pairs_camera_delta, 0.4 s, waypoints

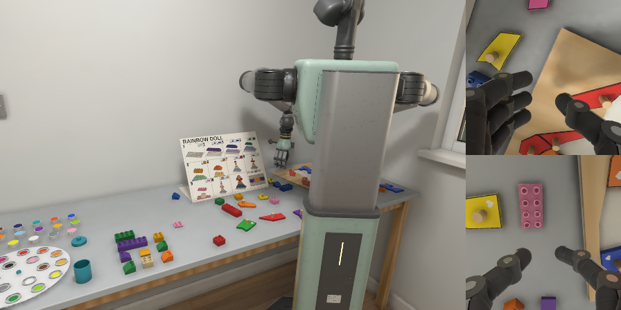R 575 111 1459, -1 92 38, -50 -34 80, 24, tips 0 -22 145, 23 98 133, 0 20 147, -23 101 131. L 272 52 1610, -5 97 25, 56 -18 81, 24, tips 0 22 145, 23 -20 146, 0 -20 146, -23 -20 146. Base. Camera 608, 3 -95 -30

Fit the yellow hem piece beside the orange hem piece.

R: position x=+8 y=+46 z=-72 rotation rx=-1.9 ry=-7.5 rz=+0.4 grip=+1 thumb thumb_x=+0 thumb_y=+0 thumb_z=+0 index index_x=+0 index_y=+4 index_z=-4 middle middle_x=+0 middle_y=+0 middle_z=+0 ring ring_x=+0 ring_y=+2 ring_z=-2 | L: position x=-18 y=-2 z=+8 rotation rx=+0.1 ry=-5.6 rz=-1.6 grip=+1 thumb thumb_x=+0 thumb_y=+0 thumb_z=+0 index index_x=+0 index_y=-1 index_z=+0 middle middle_x=+0 middle_y=-1 middle_z=+0 ring ring_x=+0 ring_y=-1 ring_z=+0 | base forward=+0 left=+0 turn_left=+0.0
